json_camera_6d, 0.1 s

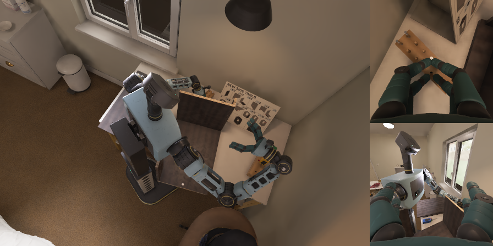R 250 44 1065, -77 -60 20, 63 -69 37, 112, tips 18 -73 127, 19 73 127, -19 73 127, -19 -73 127. L 137 -204 1856, 33 37 87, 3 91 -40, 0, tips 18 6 130, 19 -7 131, -19 -9 131, -19 11 131. Base. Camera 2448, 8 -40 -91
{"right": {"position": [0.250, 0.044, 1.065], "rotation": [0.086, -0.406, -0.910, 0.629, -0.686, 0.366], "gripper": 0.112, "thumb": [0.018, -0.073, 0.127], "index": [0.019, 0.073, 0.127], "middle": [-0.019, 0.073, 0.127], "ring": [-0.019, -0.073, 0.127]}, "left": {"position": [0.137, -0.204, 1.856], "rotation": [0.944, -0.159, -0.290, 0.030, 0.914, -0.404], "gripper": 0.000, "thumb": [0.018, 0.006, 0.130], "index": [0.019, -0.007, 0.131], "middle": [-0.019, -0.009, 0.131], "ring": [-0.019, 0.011, 0.131]}, "base": [0.000, 0.000, 0.000]}

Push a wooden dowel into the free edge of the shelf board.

{"right": {"position": [0.250, 0.044, 1.065], "rotation": [0.086, -0.407, -0.910, 0.629, -0.686, 0.366], "gripper": 0.112, "thumb": [0.018, -0.074, 0.126], "index": [0.019, 0.073, 0.127], "middle": [-0.019, 0.073, 0.127], "ring": [-0.019, -0.073, 0.127]}, "left": {"position": [0.135, -0.210, 1.832], "rotation": [0.944, -0.159, -0.290, 0.030, 0.914, -0.404], "gripper": 0.000, "thumb": [0.018, 0.004, 0.130], "index": [0.019, -0.004, 0.130], "middle": [-0.019, -0.004, 0.129], "ring": [-0.019, 0.005, 0.129]}, "base": [0.000, 0.000, 0.000]}
